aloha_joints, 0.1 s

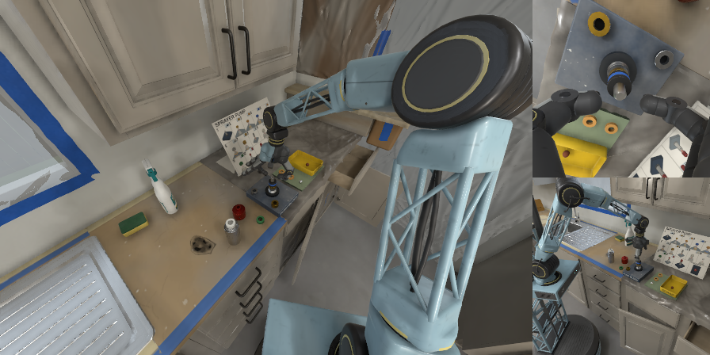R joints 2 26 36 103 -16 54 -44, 627 291 1056, 0 5 -100, 11 99 5, 41, tips 0 -34 158, 30 120 161, 0 31 160, -30 123 159. Torso joints 484. Base. Head 10 44. Camera 21 217 1640, 71 12 -70, 17 -99 0
[0.028, 0.462, 0.623, 1.803, -0.271, 0.945, -0.767, 0.27, 0.000, -0.034, 0.158, 0.030, 0.120, 0.161, 0.000, 0.031, 0.160, -0.030, 0.123, 0.159, 0.484, 0.000, 0.000, 0.000, 0.167, 0.770]

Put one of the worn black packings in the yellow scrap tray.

[0.015, 0.489, 0.607, 1.825, -0.293, 0.898, -0.751, 0.28, 0.000, -0.034, 0.158, 0.030, 0.124, 0.157, 0.000, 0.031, 0.160, -0.030, 0.125, 0.157, 0.484, 0.000, 0.000, 0.000, 0.166, 0.770]
